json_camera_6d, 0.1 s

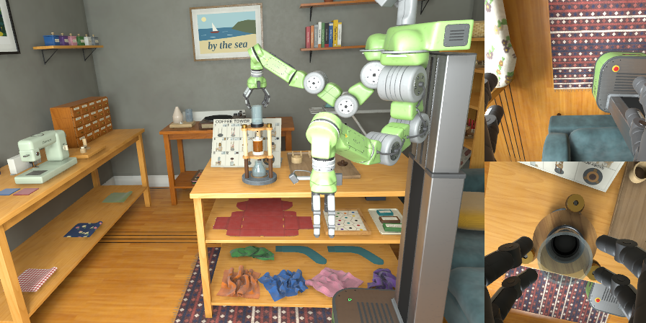R 72 -288 1797, 1 85 53, 98 -10 14, 61, tips 19 -39 147, 18 38 147, -18 38 147, -18 -38 147. L 221 160 989, 5 95 30, 14 -31 94, 126, tips 18 74 147, 18 -74 147, -18 -74 147, -18 74 147. Base. Camera 685, -5 -95 -31
{"right": {"position": [0.072, -0.288, 1.797], "rotation": [-0.176, -0.517, 0.838, 0.984, -0.104, 0.143], "gripper": 0.061, "thumb": [0.019, -0.039, 0.147], "index": [0.018, 0.038, 0.147], "middle": [-0.018, 0.038, 0.147], "ring": [-0.018, -0.038, 0.147]}, "left": {"position": [0.221, 0.160, 0.989], "rotation": [-0.989, 0.000, 0.149, 0.142, -0.306, 0.941], "gripper": 0.126, "thumb": [0.018, 0.074, 0.147], "index": [0.018, -0.074, 0.147], "middle": [-0.018, -0.074, 0.147], "ring": [-0.018, 0.074, 0.147]}, "base": [0.000, 0.000, 0.000]}

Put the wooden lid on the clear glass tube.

{"right": {"position": [0.071, -0.296, 1.794], "rotation": [-0.176, -0.517, 0.838, 0.984, -0.103, 0.144], "gripper": 0.060, "thumb": [0.019, -0.038, 0.147], "index": [0.018, 0.038, 0.147], "middle": [-0.018, 0.038, 0.147], "ring": [-0.018, -0.038, 0.147]}, "left": {"position": [0.222, 0.160, 0.989], "rotation": [-0.989, 0.000, 0.149, 0.142, -0.306, 0.941], "gripper": 0.126, "thumb": [0.018, 0.074, 0.147], "index": [0.018, -0.074, 0.147], "middle": [-0.018, -0.074, 0.147], "ring": [-0.018, 0.074, 0.147]}, "base": [0.000, 0.000, 0.000]}
